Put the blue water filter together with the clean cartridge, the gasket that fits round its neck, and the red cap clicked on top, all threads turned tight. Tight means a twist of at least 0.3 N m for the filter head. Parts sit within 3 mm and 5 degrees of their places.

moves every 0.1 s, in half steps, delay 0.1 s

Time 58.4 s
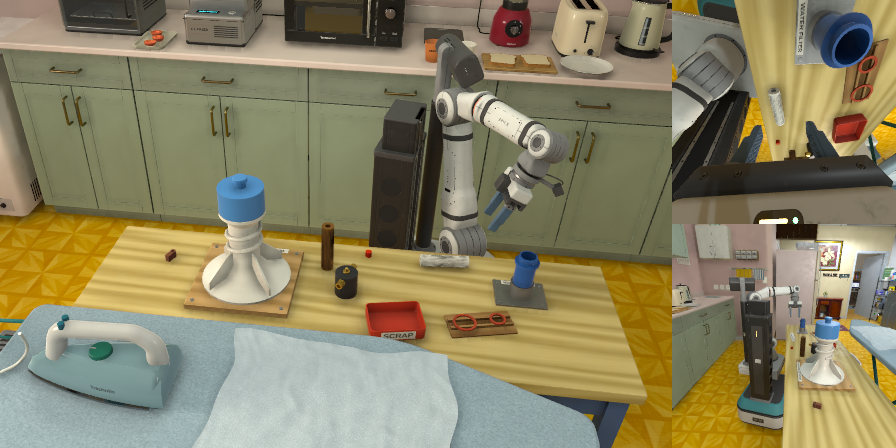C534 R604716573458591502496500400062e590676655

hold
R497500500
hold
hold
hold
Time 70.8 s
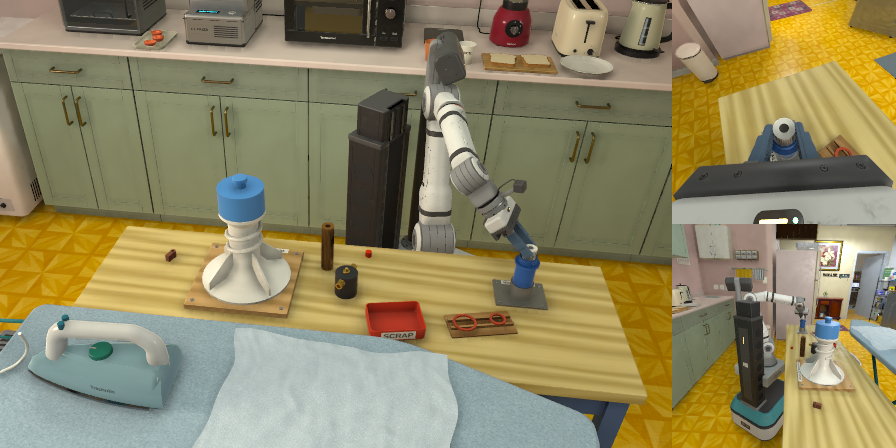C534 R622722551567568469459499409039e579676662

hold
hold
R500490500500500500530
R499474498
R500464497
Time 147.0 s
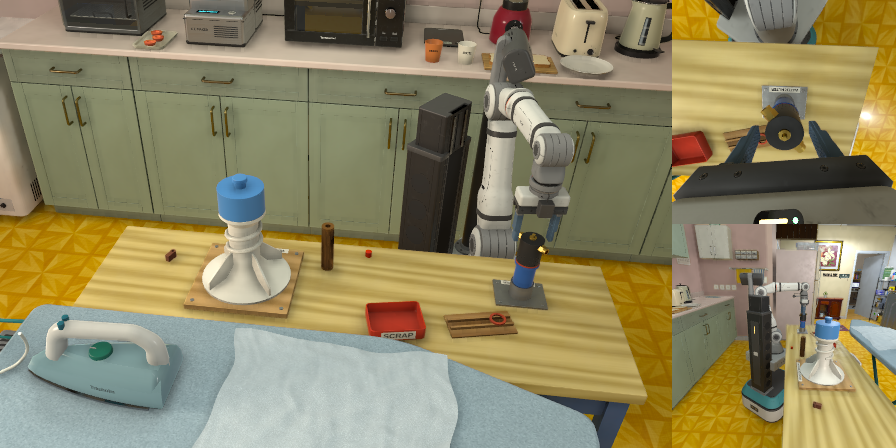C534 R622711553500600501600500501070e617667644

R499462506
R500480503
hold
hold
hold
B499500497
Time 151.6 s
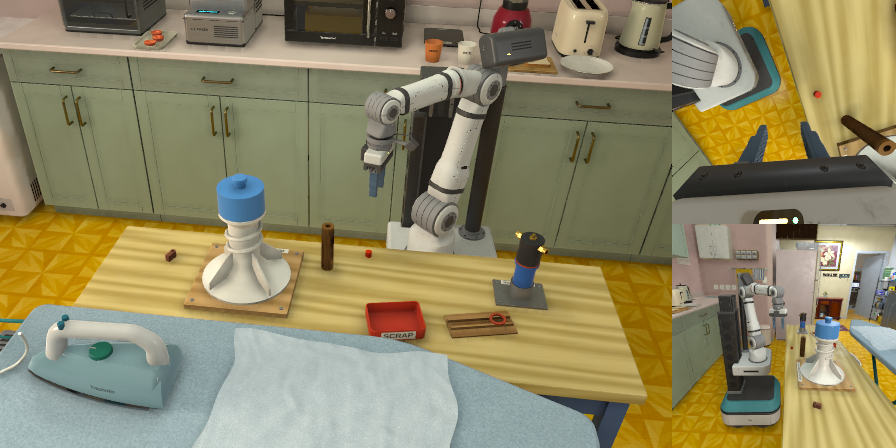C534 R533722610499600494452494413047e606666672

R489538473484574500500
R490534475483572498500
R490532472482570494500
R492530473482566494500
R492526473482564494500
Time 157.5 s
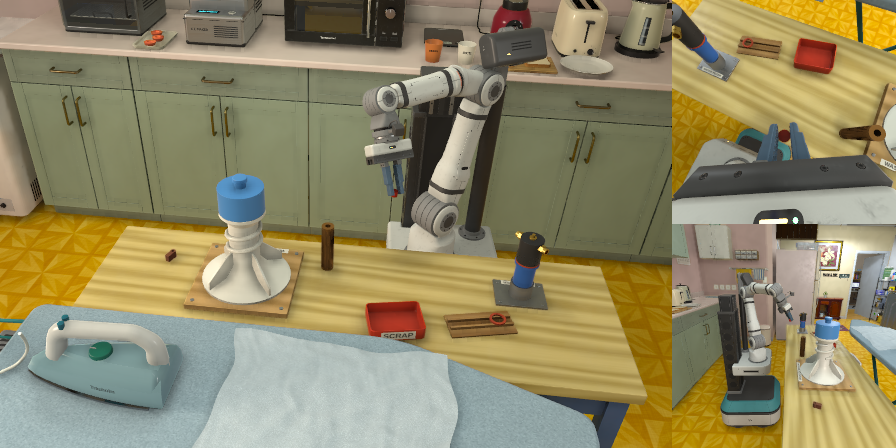C534 R545706590521586454409500458016e607667671

R507484505
hold
hold
hold
B501500503
B504500511
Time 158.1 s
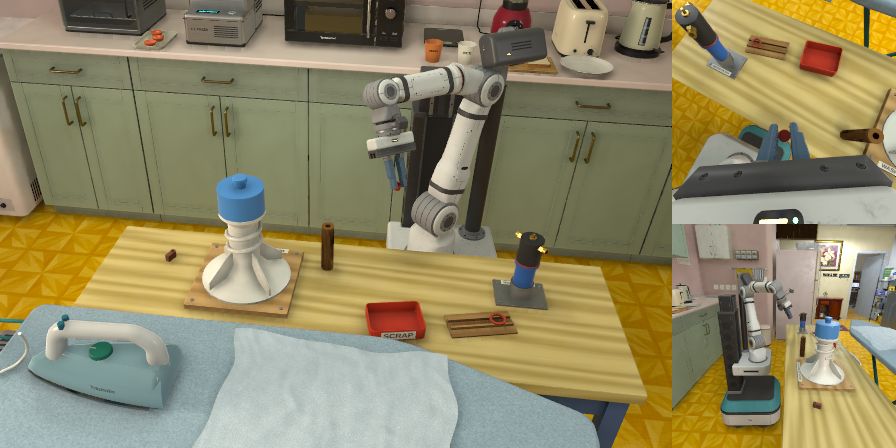C534 R546704590522586455410500456016e607667671

B508500525
B512500541
B516500556
R502500499 B520501570
B523501583
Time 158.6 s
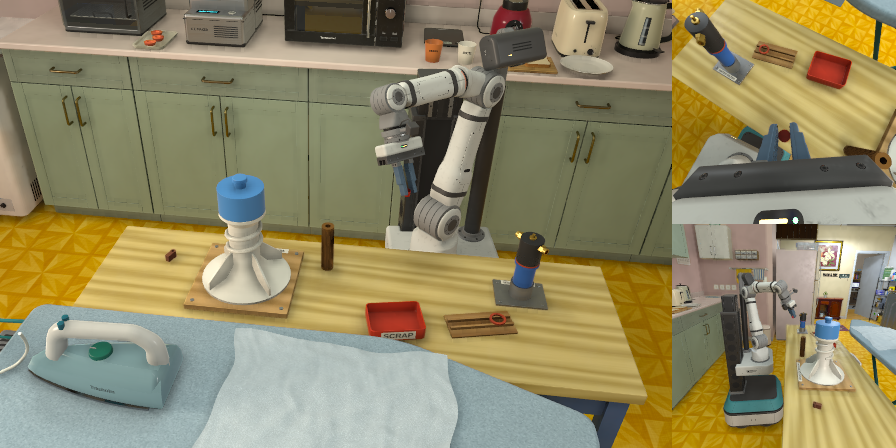C534 R555704580527586457415500447016e607667667

R502500499500498500500 B525501595
B526501603
B527502611
B527502615
R501500502 B526503617
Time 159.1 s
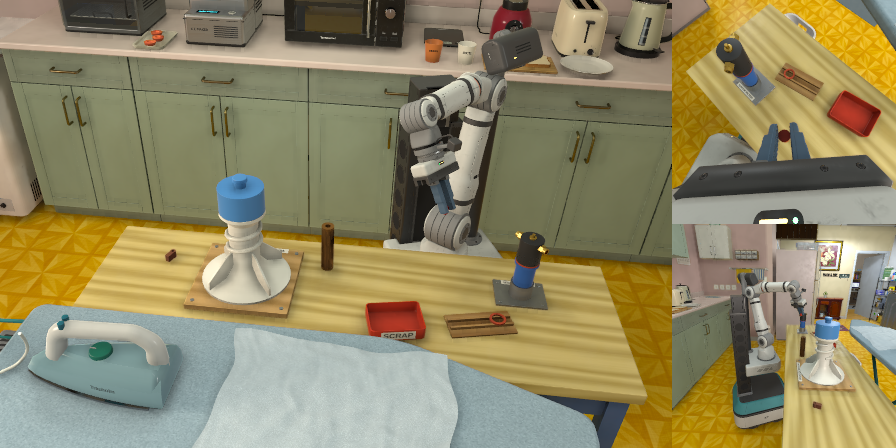C534 R579704562537586465432500427016e608666659

B525503614
B523503608
B521504598
B517503584
R496500501 B513504568
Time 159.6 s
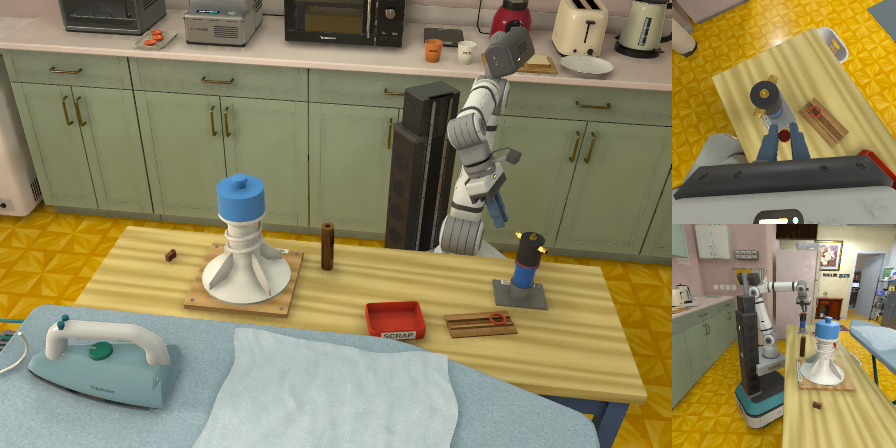C534 R607704552545586477454500411016e609667653

B510504550
R494500499 B505504534
hold
hold
R498500501500502500500
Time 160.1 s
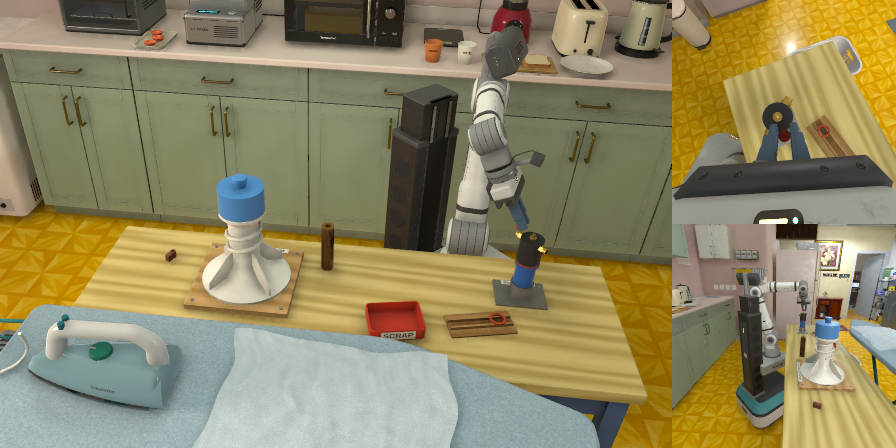C534 R615704551547586480461500408016e609666652

hold
hold
R510500500499498498500 B500500500
R522500498498494494500
R530498496495492491500
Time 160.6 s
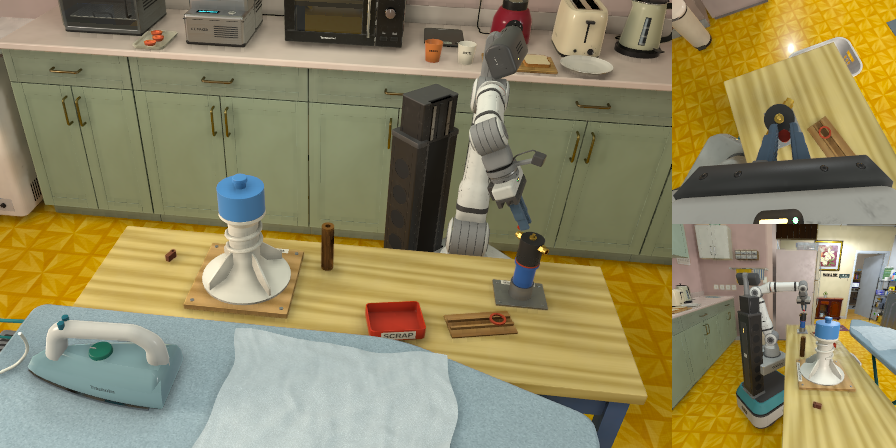C534 R618704551548585481463500407016e609667653

R530500496496492488500
R529502497496492488500
R523506497497492493500
R514510499499496496500
R504512499500498497500
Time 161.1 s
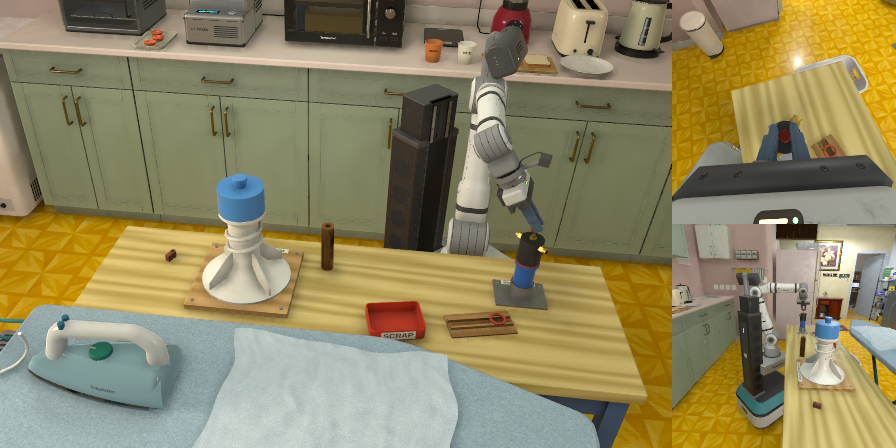C534 R624705551556581481469500405016e608667653

R500510500
R500510500
R500510500
R500510500
R500512500
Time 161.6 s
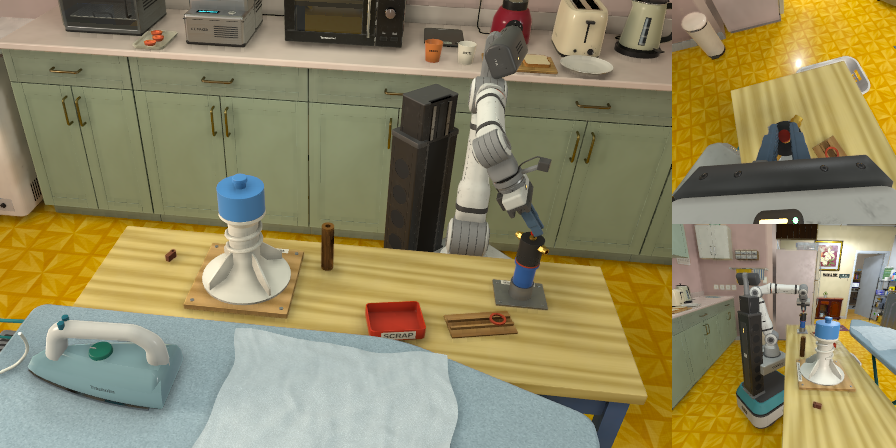C534 R624707551557580481469500405016e608666653

R502514499
R500506500
hold
hold
R501510502
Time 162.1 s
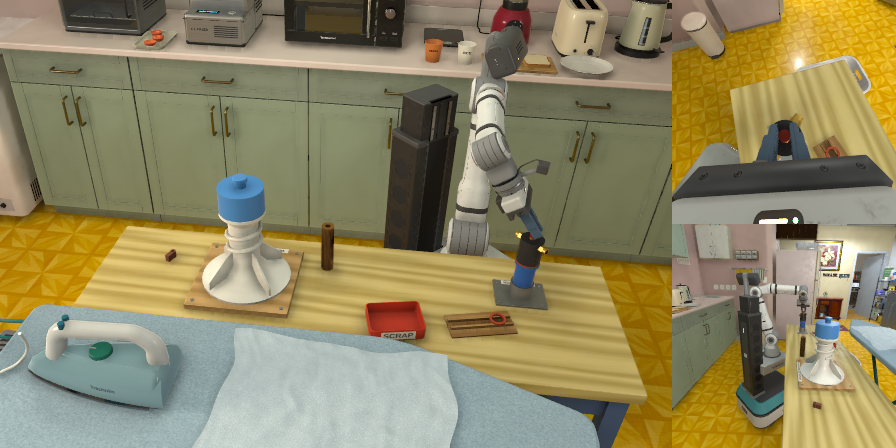C534 R624709551557580481469500405016e608667653

R501514502
R500520500
R502524499
R502526499503498503500
hold
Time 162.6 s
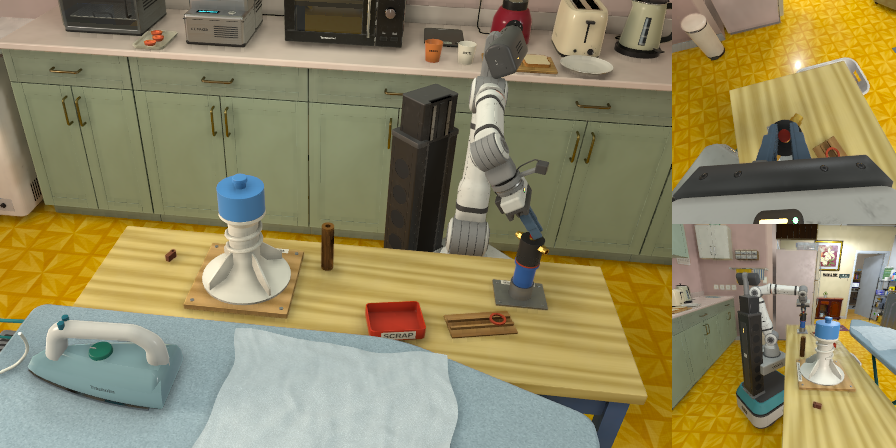C534 R624709551558579481469499405016e608667653

hold
hold
R502528499
R502532499
hold
hold
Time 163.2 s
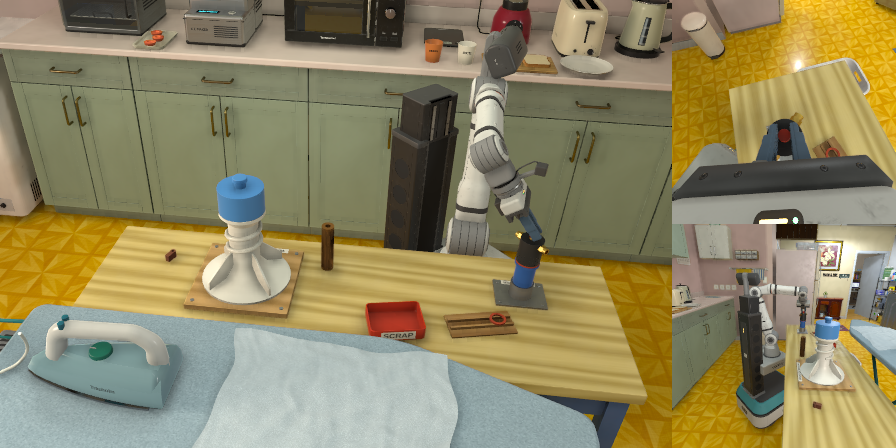C534 R624710551558579481470499405016e608667653

R503520500
R503512500
R503504500
R503498500
hold
hold
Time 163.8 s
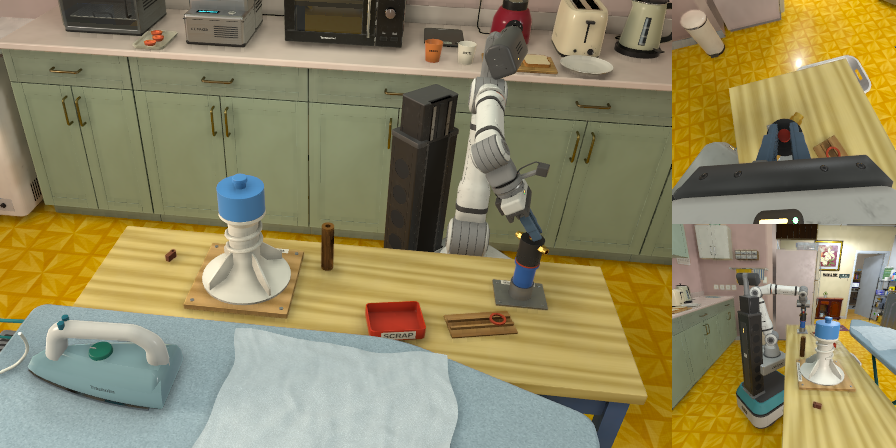C534 R624710551557580482470500405016e608667653

R500500500
hold
hold
hold
R500500500500500500517
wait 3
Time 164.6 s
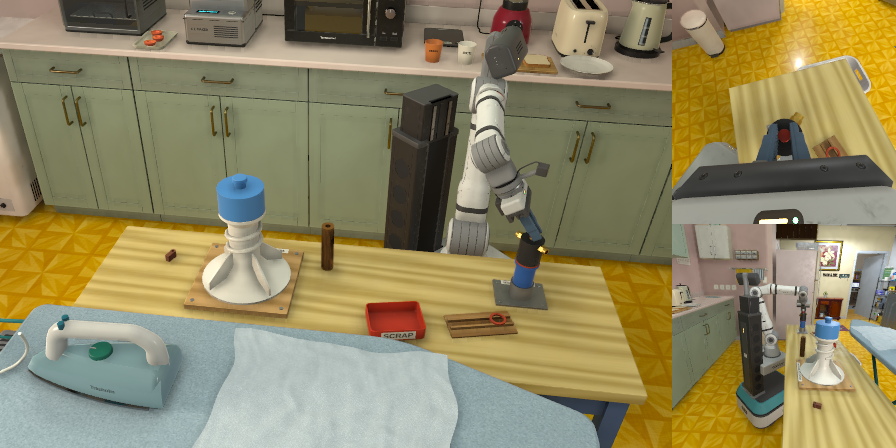C534 R624710551557580482470500405023e608667653

hold
hold
R500498500500500500527
R501486502
R501470502
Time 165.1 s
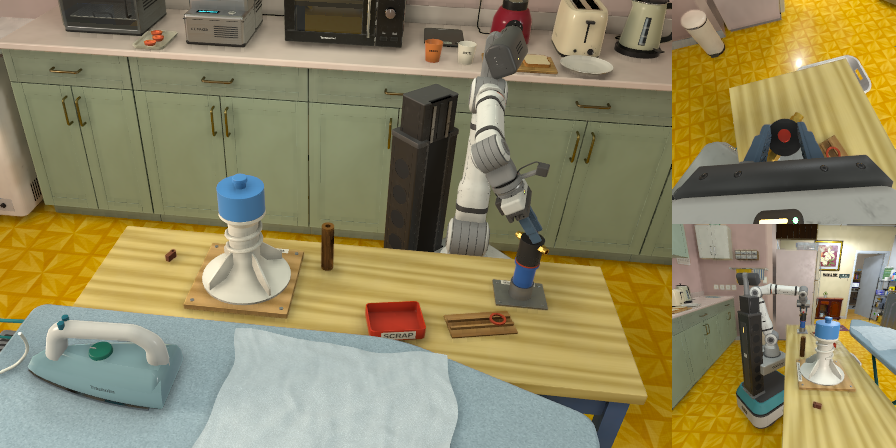C534 R624710551557580482470500405046e608667653

R501462502500502500500
R501462502
R497468497500506500500
R496474488500514500500
R491478479500522500500
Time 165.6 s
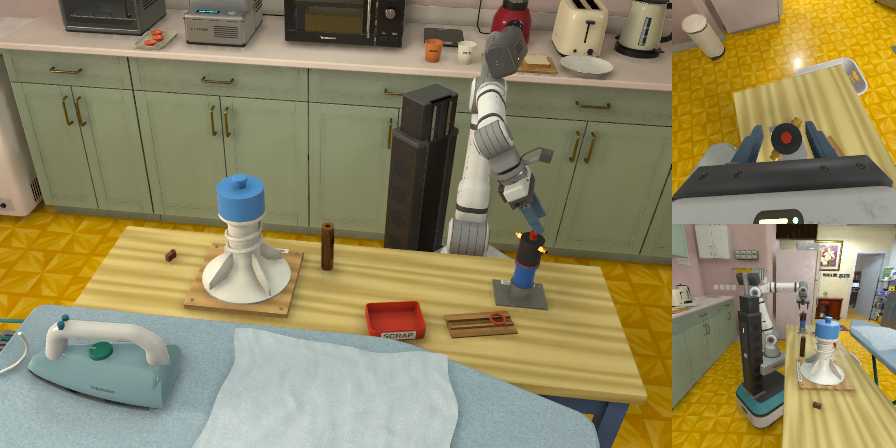C534 R624701550556580480466500406060e608667653

R487478474500528500500
R482480471500530500500
R481482469500532500500
R478486469500532500500
R477488472500532500500
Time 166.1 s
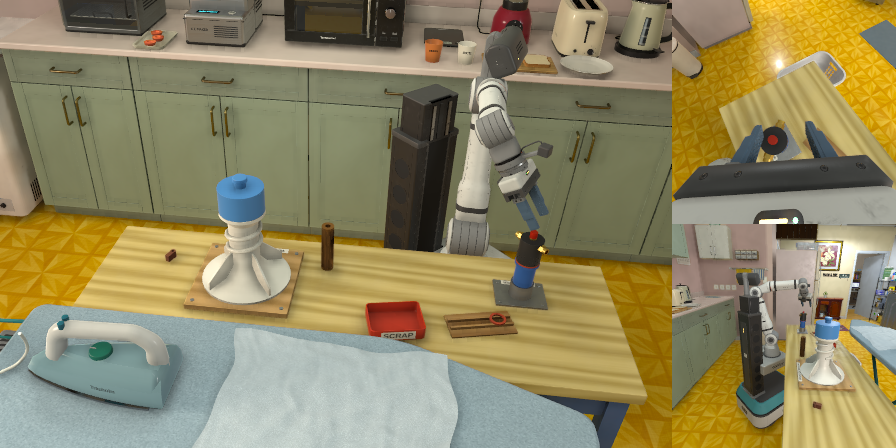C534 R620695543548581466442500418060e608666652

R477494475499530498500
R478498476500526500500
R482500484500520500500
R488500489498514501500
R495500497498508501500
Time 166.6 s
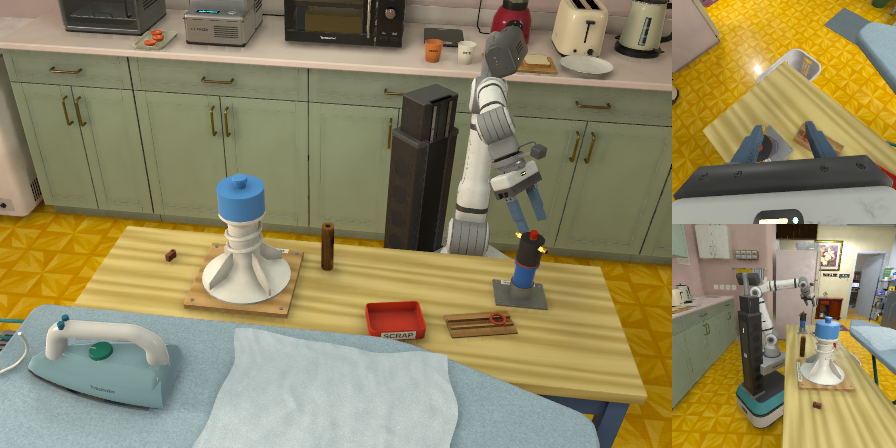C534 R614694537539580456425500434060e608667653

R499500498
hold
hold
B498500500
B490500500
B478500500
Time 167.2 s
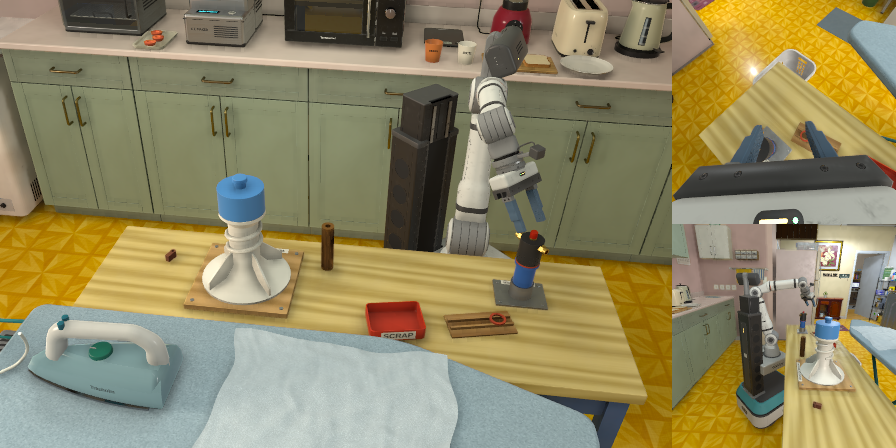C534 R614694537538580454423500436060e607667654

B466500500
B458500500
B455500500
B455500500
B459500500
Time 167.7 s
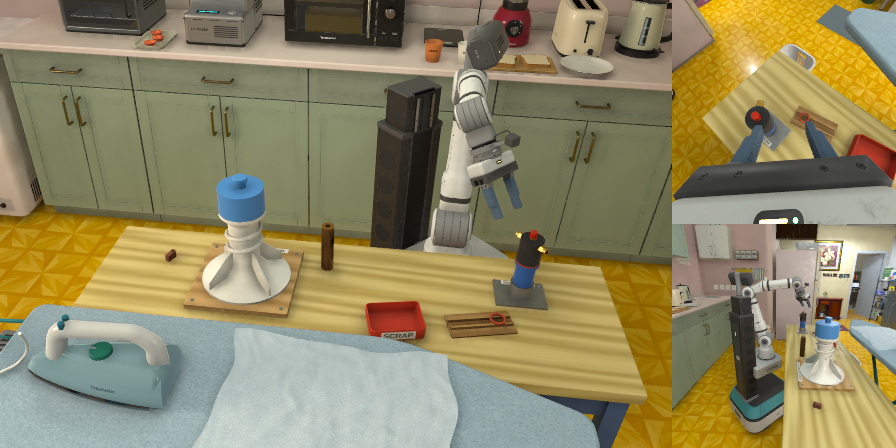C534 R601694553538580454423500436060e594667671

B468500500
B481500500
hold
hold
hold
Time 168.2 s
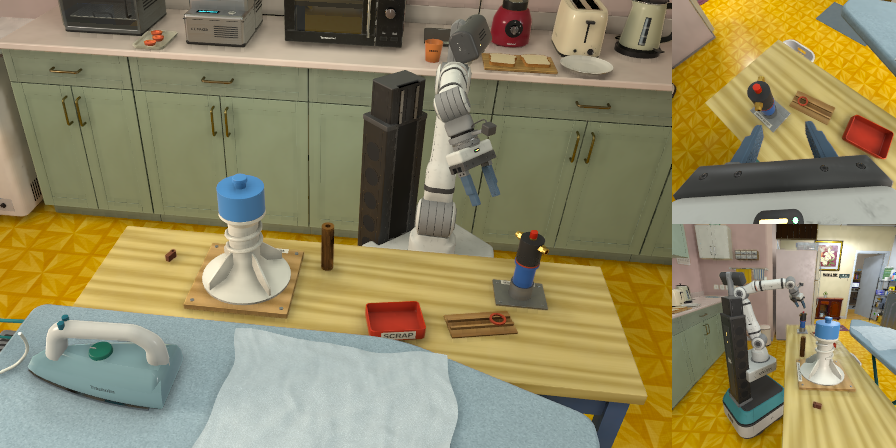C534 R594694562538580454423500436060e588667679

hold
hold
hold
hold
hold
